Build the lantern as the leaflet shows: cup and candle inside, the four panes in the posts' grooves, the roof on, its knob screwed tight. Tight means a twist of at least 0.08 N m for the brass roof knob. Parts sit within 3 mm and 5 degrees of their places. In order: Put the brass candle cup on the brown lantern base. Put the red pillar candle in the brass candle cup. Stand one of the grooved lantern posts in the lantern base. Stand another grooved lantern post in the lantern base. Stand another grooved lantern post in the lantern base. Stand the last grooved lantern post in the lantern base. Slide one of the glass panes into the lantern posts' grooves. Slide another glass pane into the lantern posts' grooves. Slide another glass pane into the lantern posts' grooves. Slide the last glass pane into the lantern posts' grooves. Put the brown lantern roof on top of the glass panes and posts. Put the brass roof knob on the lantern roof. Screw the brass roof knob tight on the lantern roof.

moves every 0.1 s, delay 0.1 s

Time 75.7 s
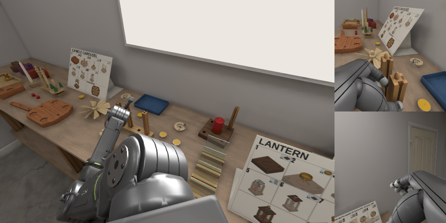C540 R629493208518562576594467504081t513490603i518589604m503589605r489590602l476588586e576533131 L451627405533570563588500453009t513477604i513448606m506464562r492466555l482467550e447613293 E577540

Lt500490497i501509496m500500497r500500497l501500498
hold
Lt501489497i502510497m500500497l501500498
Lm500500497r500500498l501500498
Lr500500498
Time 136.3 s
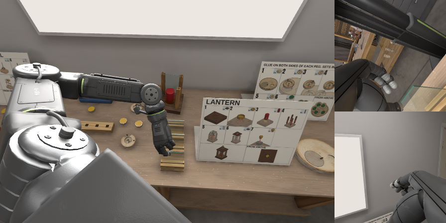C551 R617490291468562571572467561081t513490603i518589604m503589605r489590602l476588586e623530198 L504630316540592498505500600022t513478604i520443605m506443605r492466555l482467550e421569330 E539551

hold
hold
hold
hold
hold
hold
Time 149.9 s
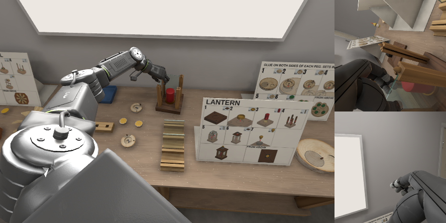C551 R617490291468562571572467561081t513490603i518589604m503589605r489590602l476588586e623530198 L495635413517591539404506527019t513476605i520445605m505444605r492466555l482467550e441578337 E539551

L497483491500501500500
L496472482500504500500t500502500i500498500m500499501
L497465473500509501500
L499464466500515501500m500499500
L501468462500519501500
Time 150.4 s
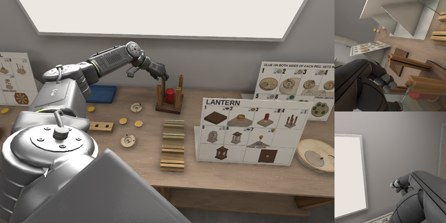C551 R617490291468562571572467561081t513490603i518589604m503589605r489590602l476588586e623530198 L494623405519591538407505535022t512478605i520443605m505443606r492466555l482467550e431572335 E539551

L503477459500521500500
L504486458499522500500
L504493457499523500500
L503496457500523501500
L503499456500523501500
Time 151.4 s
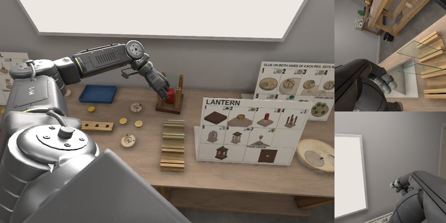C551 R617490291468562571572467561081t513490603i518589604m503589605r489590602l476588586e623530198 L499617368537591520449502586022t512478605i520443605m505443605r492466555l482467550e420566330 E539551

L504500457500523501500
L504500457500523501500e502498502
L504502457500523501500e503501502
L504506457500523500500e504504502
L505514458500522500500
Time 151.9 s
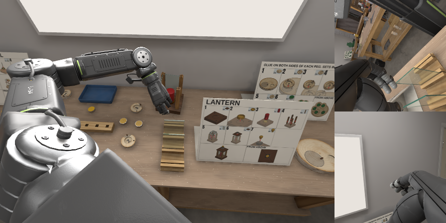C551 R617490291468562571572467561081t513490603i518589604m503589605r489590602l476588586e623530198 L501618349540591508481500598022t512478605i520443605m505443605r492466555l482467550e420566330 E539551

L506523460500521500500
L508528466500517501500e514514506
L509528477500512500500e515513506
L508522488500506500500e512510505
L504512495
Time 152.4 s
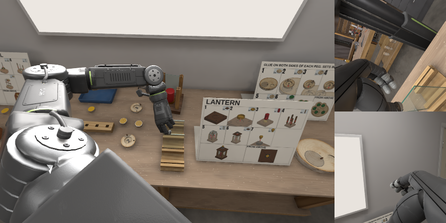C551 R617490291468562571572467561081t513490603i518589604m503589605r489590602l476588586e623530198 L505629336541591498505500600022t512478605i520443605m505443605r492466555l482467550e425571332 E539551

hold
hold
hold
hold
hold
hold
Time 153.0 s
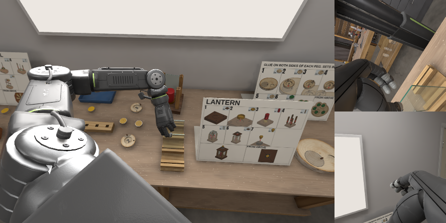C551 R617490291468562572572467561081t513490603i518589604m503589605r489590602l476588586e623530198 L505630336541591498505500600022t512478605i520443605m505443605r492466555l482467550e425571332 E539551

L499500500
hold
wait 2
L504510498
L509519497500501500500
L511525497
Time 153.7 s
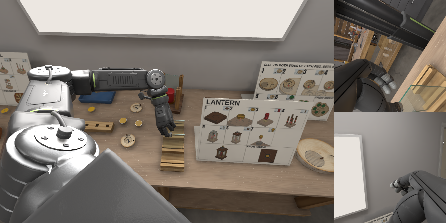C551 R617490291468562571572467561081t513490603i518589604m503589605r489590602l476588586e623530198 L506632336541591498505500600022t512478605i520443605m505443605r492466555l482467550e427573332 E539551

L510523498
L506515498
hold
hold
Lt500496500i500503500m500502500
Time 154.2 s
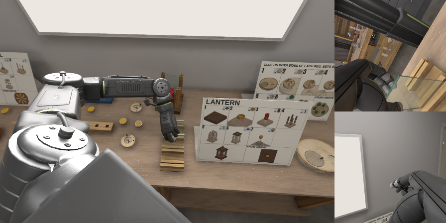C551 R617490291468562571572467561081t513490603i518589604m503589605r489590602l476588586e623530198 L509640335540591497506500600022t512478605i520443605m505443605r492466555l482467550e430577333 E539551

Lt500494500i500506500m500505500
Lt500494500
L500500500t500495500i500506500m500505500
Lt500495500i500506500m500505500
Lt500495500i500506500m500505500
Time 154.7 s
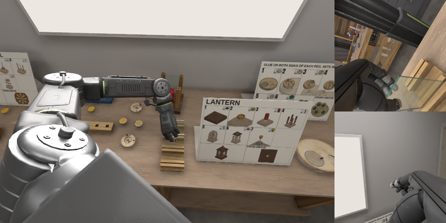C551 R617490291468562571572467561081t513490603i518589604m503589605r489590602l476588586e623530198 L509640335540591498506500600009t513472605i520450606m505449605r492466555l482467550e430577333 E539551

Lt500495500i500506500m500505500
Lt500495500i500506500m500505500
Lt500499500i500502499m500505500
Lt500496499i499504499m500500499
Lt501491496i499504498m500501498r500500499l500500499
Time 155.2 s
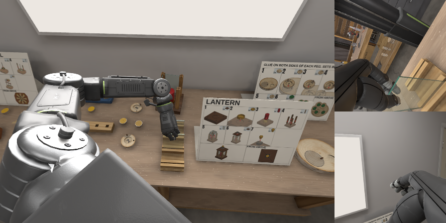C551 R617490291468562572572467561081t513490603i518589604m503589605r489590602l476588586e623530198 L509640335541591498506500600000t512469606i520456606m505456606r492466555l482467550e430577333 E539551

Lt501488496r500500497l501500498
Li499506498m500503499
Li498507498l501500498
L499497499m500504499r500500498l501500498
L499487499
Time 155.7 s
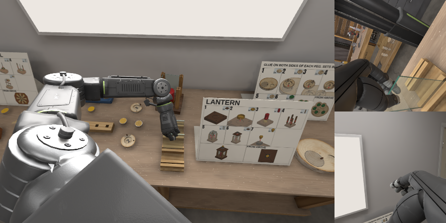C551 R617490291468562571572467561081t513490603i518589604m503589605r489590602l476588586e623530198 L509640335540591498506500600000t513467605i521456606m505455605r492466552l483467548e430577333 E539551

L500474500e497484504
L500463501500498500500r500500498l500500498e495480504
L500455503500496500500e495478504
L500449507499493500500
L501443511499490500500
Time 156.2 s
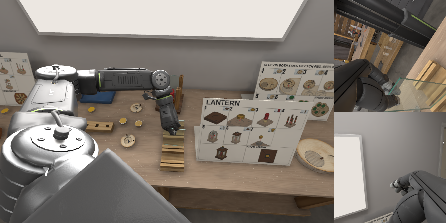C551 R617490291468562572572467561081t513490603i518589604m503589605r489590602l476588586e623530198 L509626336540591499502500600000t512467605i520457606m506455605r492466550l482467545e427569334 E539551

L502439514499487500500
L502439515499486500500t502490497i499504498m499504498r500499499l500499499
L503441519499484500500
L503445524499482499500
L505453530500480499500
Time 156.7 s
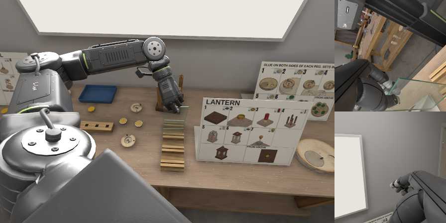C551 R617490291468562572572467561081t513490603i518589604m503589605r489590602l476588586e623530198 L510602343540592506484501599000t512467605i520456606m505455605r492466549l482467544e425563334 E539551

L505463533500479499500
L506474536499478500500
L506481538499478499500
L506489539500478499500e508497505
L506494540501478499500e508497505
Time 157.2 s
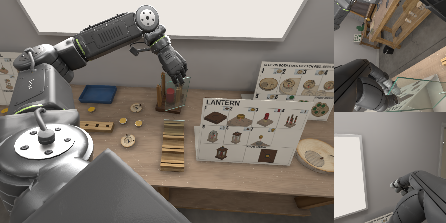C551 R617490291468562571572467561081t513490603i518589604m503589605r489590602l476588586e623530198 L513586360536591518451503587000t513467605i521456606m505455605r492465549l482466544e427559335 E539551

L506497540500478500500
L506499541500478500500
L506500542500477500500
L507500541501477499500
L507500541501478499500
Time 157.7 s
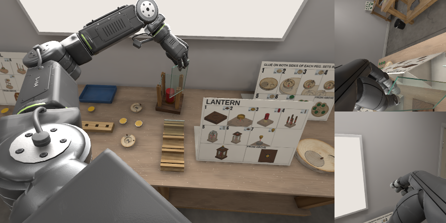C551 R617490291468562571572467561081t513490603i518589604m503589605r489590602l476588586e623530198 L515585380528592528424504565000t513467605i521456606m505455605r492465549l482466544e432559338 E539551

L507500541501478499500
L506500541501478500500
L507500541501477500500
L507502540501478500500
L506506538501480500500
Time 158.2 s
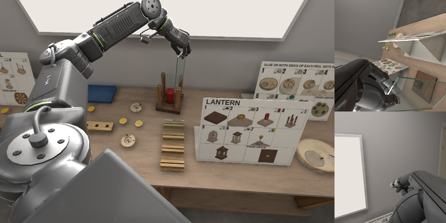C551 R617490291468562571572467561081t513490603i518589604m503589605r489590602l476588586e623530198 L518585399518592535407505536000t513467605i521456606m505455605r492465549l482466544e440560342 E539551

L504514528501485500500m500505497r500499499l500499500
L502520516501491500500
L500516506501495500500
L500508501
hold
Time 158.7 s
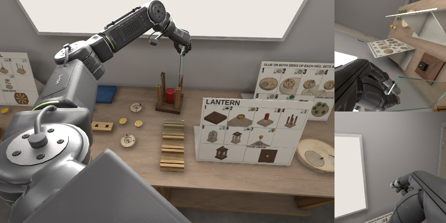C551 R617490291468562571572467561081t513490603i518589604m503589605r489590602l476588586e622530198 L519591409512592538402505519000t513467605i521456606m506455605r492465548l482465544e444561342 E539551

L500500498501500500500
hold
L499500498501500500500
L499503497502499501500
L499506495504498501500
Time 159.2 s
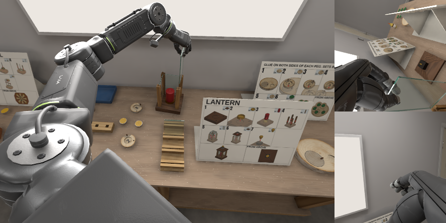C551 R617490291468562571572467561081t513490603i518589604m503589605r489590602l476588586e622530198 L519591409512591539402505519000t513467605i521456606m506455605r492465548l482465544e444562342 E539551

L499507495503498501500
L499505496502498501500
L500504497501499500500
L500504498
L500504499
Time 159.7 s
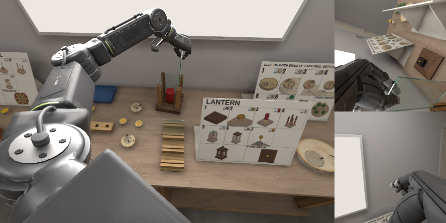C551 R617490291468562571572467561081t513490603i518589604m503589605r489590602l476588586e623530198 L519594408509590542401503516000t513467605i521456606m506455605r492465548l482465544e442563342 E539551

L499503499
hold
hold
hold
hold
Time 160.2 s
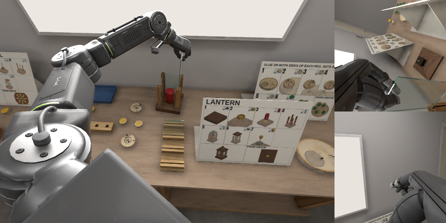C551 R617490291468562571572467561081t513490603i518589604m503589605r489590602l476588586e623530198 L519596408510590543401503516000t513467605i521456606m506455605r492465548l482465544e442563341 E539551

hold
hold
L500498498
hold
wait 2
L499500498
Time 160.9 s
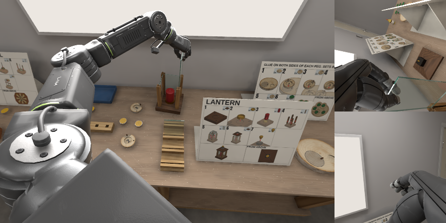C551 R617490291468562571572467561081t513490603i518589604m503589605r489590602l476588586e623530198 L519596408510590543401503516000t513467605i521456606m506455605r492465548l482465544e442563341 E539551

L499502498
L499504499
L499505499
L499505499
L499505498
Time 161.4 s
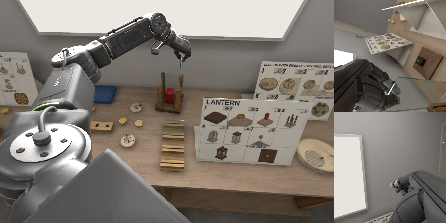C551 R617490291468562571572467561081t513490603i518589604m503589605r489590602l476588586e623530198 L519597408510590543401503516000t513467605i521456606m506455605r492465548l482465544e441564341 E539551

L499505498
L499505498
L499504499
hold
L500500498
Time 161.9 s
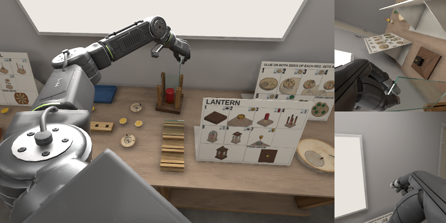C551 R617490291468562571572467561081t513490603i518589604m503589605r489590602l476588586e623530198 L519600408510590542401503516000t513467605i521456606m506455605r492465548l482465544e441565341 E539551

L500499498
hold
hold
L499511499
L499525499
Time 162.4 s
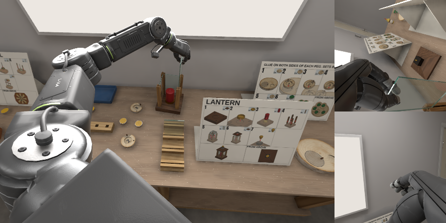C551 R617490291468562571572467561081t513490603i518589604m503589605r489590602l476588586e623530198 L519601408510590543401503516000t513467605i521456606m506455605r492465548l482465544e441565341 E539551

L499537499
L500542499
L499544499e508515499
L499544499e508514498
L499542499
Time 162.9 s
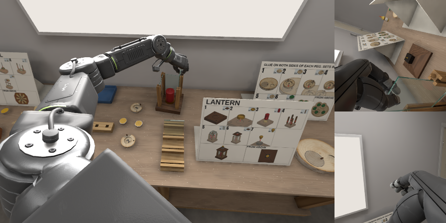C551 R617490291468562571572467561081t513490603i518589604m503589605r489590602l476588586e623530198 L519618408510590542401503516000t513467605i521456606m506455605r492465548l482465544e443571340 E539551

L499539499
L499530499
L499521499
L499512499
L499508499
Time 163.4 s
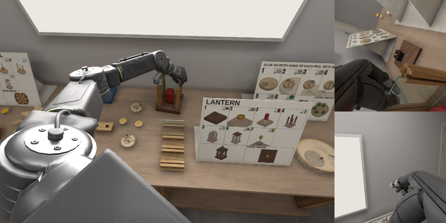C551 R617490291468562571572467561081t513490603i518589604m503589605r489590602l476588586e623530198 L518633409510590542401503516000t513467605i521456606m506455605r492465548l482465544e447578339 E539551

L499504498500499501500
hold
Lt503490497i499505499
hold
hold
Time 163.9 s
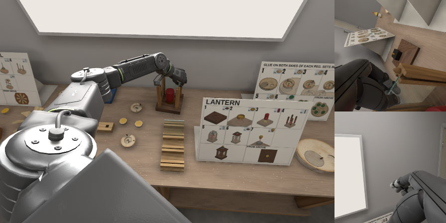C551 R617490291468562572572467561081t513490603i518589604m503589605r489590602l476588586e623530198 L518634409509590542401502515000t513467605i521456606m506455605r492465548l482465544e447578339 E539551

Lt502492498i498504499m499504498
Lt500497499i499501499m500501499
Lt500501500i500499500m500499500
Li501498500m500498500
Lt500501499i501494501m500498500
Lt500502499i501495500m500497500
Lt500505499i501491500m500494500r500500501l500500501
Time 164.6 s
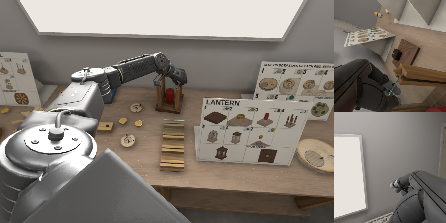C551 R617490291468562571572467561081t513490603i518589604m503589605r489590602l476588586e623530198 L518634409509590542401502515002t513470605i521455606m505453604r492465548l482465544e447578339 E539551

Lt500508500i500488500m500491501l500500502
L500499499t500506500i499493498m500494501r500501505l500500503
Li499495499l500502504
Lm500499500l501502503
Ll501501502
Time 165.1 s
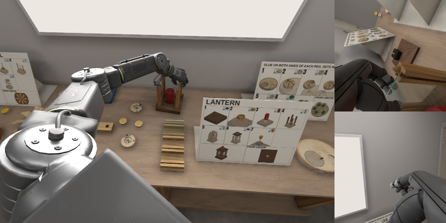C551 R617490291468562571572467561081t513490603i518589604m503589605r489590602l476588586e623530198 L518634409509590542401502515018t513477604i520446605m505445605r492466553l482467548e447578339 E539551

Lr500500502l500500501
Ll500500501
Ll500500501
hold
Lr500501501
hold
L499497498
L498488493
L497478487500498499500t500501500i500498500m500498500
L495474482498492499500
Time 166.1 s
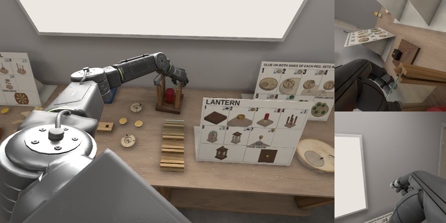C551 R617490291468562571572467561081t513490603i518589604m503589605r489590602l476588586e622530198 L518632408508590542401502515019t513477604i520445605m505445605r492467556l482467550e444576339 E539551

L495475478495487499500i500499500m500499500
L495479476493483499500
L496482476492481499500
L496485477492480499500
L496486478492480499500
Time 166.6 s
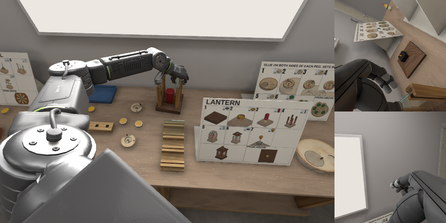C551 R617490291468562572572467561081t513490603i518589604m503589605r489590602l476588586e623530198 L516623399502593537400504496022t513478604i520443605m505443605r492467556l482467550e435571338 E539551

L496487478492480499500
L495488478492479498500
L496489478492479498500
L495491478492479498500
L495493478493480497500
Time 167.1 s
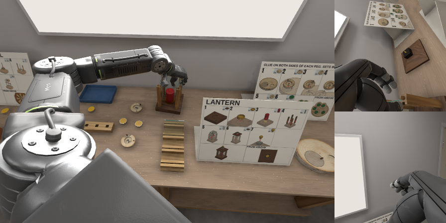C551 R617490291468562571572467561081t513490603i518589604m503589605r489590602l476588586e623530198 L514618388494597524408504461022t513478604i520444605m505443605r492467556l482467550e429567335 E539551

L495495478493480496500
L495496478493480496500
L495498477493480496500
L494500477494480495500e496496498
L494501477494480495500
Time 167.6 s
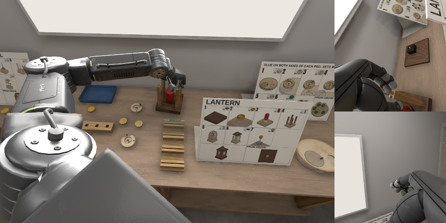C551 R617490291468562571572467561081t513490603i518589604m503589605r489590602l476588586e623530198 L512616378494599511425503434022t513478604i520444605m505443605r492467556l482467550e425566334 E539551

L494502477494480494500
L494503477495480494500
L494504477495480494500
L494506477496479494500
L494507478496479494500
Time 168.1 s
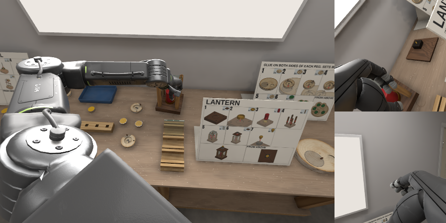C551 R617490291468562571572467561081t513490603i518589604m503589605r489590602l476588586e623530198 L510618368501600503449503414022t513478604i520444605m505443605r492467556l482467550e423566332 E539551

L494508477496480493500
L494508477497480493500
L494509477497480493500
L494511478497480493500
L496515479497482494500
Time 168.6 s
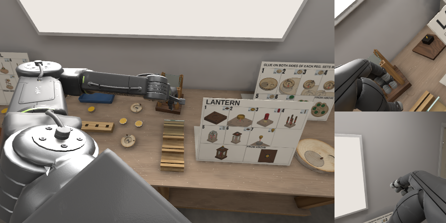C551 R617490291468562571572467561081t513490603i518589604m503589605r489590602l476588586e623530198 L508622358512599500479502402022t513478604i520444605m505443605r492467556l482467550e422568331 E539551

L498520484498487496500
L501522489498492497500
L501517494
hold
hold
